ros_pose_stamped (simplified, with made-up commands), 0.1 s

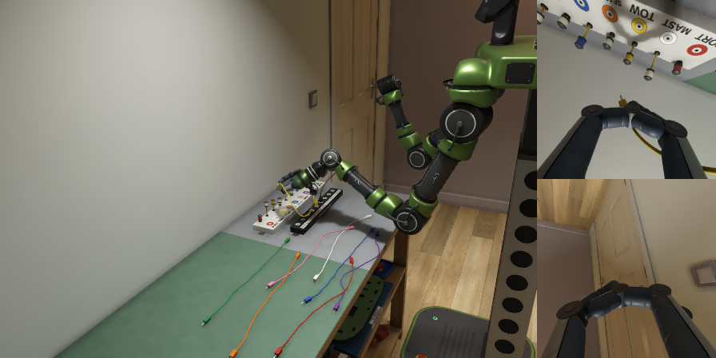R 539 -507 1142, 57 -63 -53, 78 62 9, 0, tips 0 -17 145, 12 -21 97, -12 20 147. L 722 204 960, 89 -12 -45, -2 95 -30, 0, tips 0 9 146, 12 21 98, -12 -11 144. Base. Camera -52 1500 1624, 50 -78 -39, -85 -52 -7
right_pose: {position: {x: 0.5385, y: -0.5074, z: 1.1423}, orientation: {x: 0.400, y: 0.779, z: -0.172, w: 0.451}}
right_gripper: {position: 0.0000}
right_thumb: {thumb_x: 0.0000, thumb_y: -0.0175, thumb_z: 0.1452}
right_index: {index_x: 0.0115, index_y: -0.0213, index_z: 0.0970}
right_middle: {middle_x: -0.0115, middle_y: 0.0197, middle_z: 0.1466}
left_pose: {position: {x: 0.7218, y: 0.2040, z: 0.9601}, orientation: {x: -0.085, y: 0.846, z: -0.123, w: 0.512}}
left_gripper: {position: 0.0000}
left_thumb: {thumb_x: 0.0000, thumb_y: 0.0089, thumb_z: 0.1456}
left_index: {index_x: 0.0115, index_y: 0.0212, index_z: 0.0976}
left_middle: {middle_x: -0.0115, middle_y: -0.0107, middle_z: 0.1442}
base: {forward: 0.0000, left: 0.0000, turn_left: 0.000}

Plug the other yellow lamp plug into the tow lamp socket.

right_pose: {position: {x: 0.5385, y: -0.5072, z: 1.1423}, orientation: {x: 0.400, y: 0.779, z: -0.172, w: 0.451}}
right_thumb: {thumb_x: 0.0000, thumb_y: -0.0174, thumb_z: 0.1449}
right_index: {index_x: 0.0115, index_y: -0.0212, index_z: 0.0970}
right_middle: {middle_x: -0.0115, middle_y: 0.0194, middle_z: 0.1461}
left_pose: {position: {x: 0.7256, y: 0.1846, z: 0.9513}, orientation: {x: -0.006, y: 0.882, z: -0.077, w: 0.464}}
left_thumb: {thumb_x: 0.0000, thumb_y: -0.0028, thumb_z: 0.1407}
left_index: {index_x: 0.0115, index_y: 0.0214, index_z: 0.0978}
left_middle: {middle_x: -0.0115, middle_y: 0.0078, middle_z: 0.1352}
